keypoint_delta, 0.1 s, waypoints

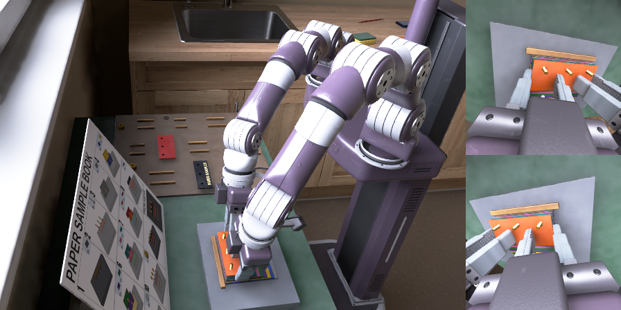R 58 693 665, -1 96 -28, -18 27 94, 33. L 75 692 578, -12 97 23, -18 -25 95, 39. Base. Camera 1555, 5 59 81, 100 -8 0

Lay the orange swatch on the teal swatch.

R500499500499500500501499491 L500501501501500501499500510 B501500500
